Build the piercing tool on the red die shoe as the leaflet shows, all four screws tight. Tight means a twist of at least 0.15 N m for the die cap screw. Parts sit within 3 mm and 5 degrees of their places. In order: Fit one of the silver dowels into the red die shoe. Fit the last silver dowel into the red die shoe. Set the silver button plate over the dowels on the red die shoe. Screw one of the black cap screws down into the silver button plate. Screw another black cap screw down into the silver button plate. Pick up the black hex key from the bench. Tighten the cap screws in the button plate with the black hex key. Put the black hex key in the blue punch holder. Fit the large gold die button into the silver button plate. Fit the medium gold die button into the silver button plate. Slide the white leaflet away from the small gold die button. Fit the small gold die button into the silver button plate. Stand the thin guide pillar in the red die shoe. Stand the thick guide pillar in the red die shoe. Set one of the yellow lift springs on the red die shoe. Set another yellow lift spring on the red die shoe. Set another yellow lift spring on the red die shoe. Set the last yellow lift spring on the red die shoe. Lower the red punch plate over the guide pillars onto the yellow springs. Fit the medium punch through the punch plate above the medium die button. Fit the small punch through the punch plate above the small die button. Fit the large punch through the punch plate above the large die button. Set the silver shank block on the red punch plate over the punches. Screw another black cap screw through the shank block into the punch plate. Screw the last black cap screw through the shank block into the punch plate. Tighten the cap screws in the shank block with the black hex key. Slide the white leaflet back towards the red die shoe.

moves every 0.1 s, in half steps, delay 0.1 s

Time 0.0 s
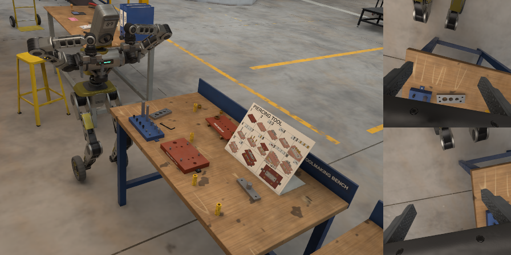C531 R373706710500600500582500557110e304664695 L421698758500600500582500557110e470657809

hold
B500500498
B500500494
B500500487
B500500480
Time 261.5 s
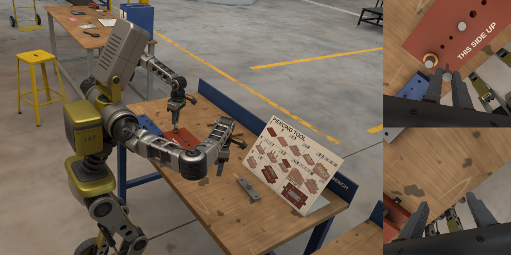C531 R549719528500600500505500400064e517664463 L503719618499600500455500411017e444651661

L549532481
L519538495
L504526503
hold
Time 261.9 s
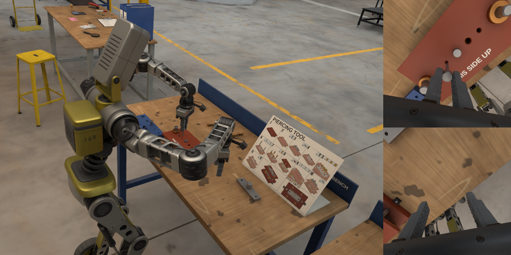C531 R549719528500600500505500400064e517664463 L512726614500600500455500411017e454655654

hold
hold
L500502502
L500506502
L500510500
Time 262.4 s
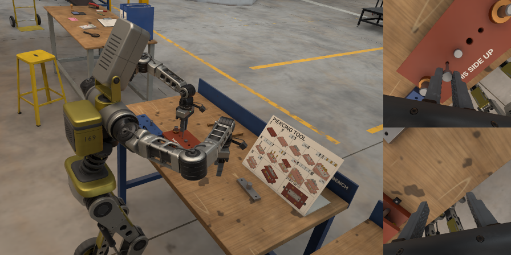C531 R549719528500600500505500400064e517664463 L512727614500600500455500411017e454656654

L500510500
L500510500
L500510500
L500510500
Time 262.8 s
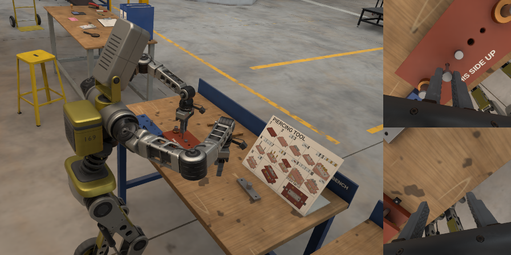C531 R549719528500600500505500400064e517664463 L512729614500600500455500411017e454657654

L500510500
L500510500
L500510500
L500510500
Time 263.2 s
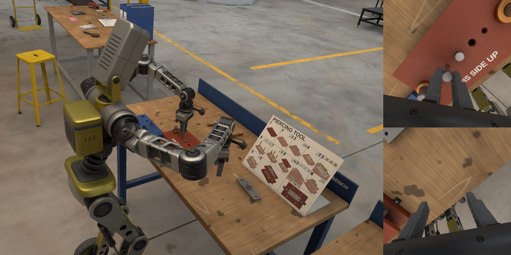C531 R549719528500600500505500400064e517664463 L512731614500600500455500411017e455658654

L500510500
L500510500
L500512500
L500512500
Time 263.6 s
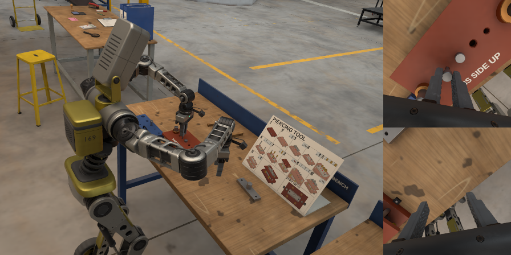C531 R549719528500600500505500400064e517664463 L512734614500600500455500411017e455659654

L500510500
L500508500
L500510500
L500510500
